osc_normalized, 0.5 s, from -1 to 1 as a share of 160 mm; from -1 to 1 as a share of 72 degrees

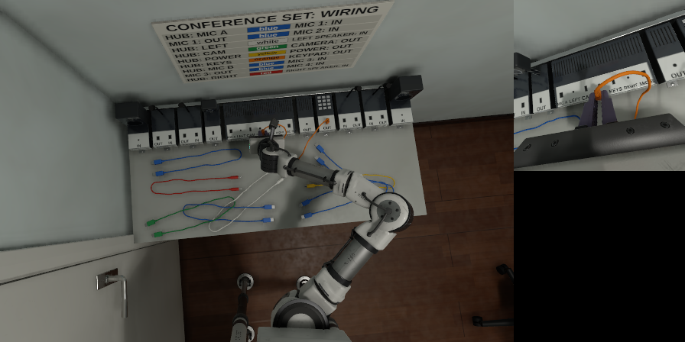R 781 102 103, 54 13 -83, 11 -99 -8, 9. Base. Camera 489 109 1319, 13 1 -99, 4 -100 0

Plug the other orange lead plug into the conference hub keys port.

[0.185, -0.136, -0.191, -0.043, -0.029, 0.017, 1.00, 0.000, 0.000, 0.000]
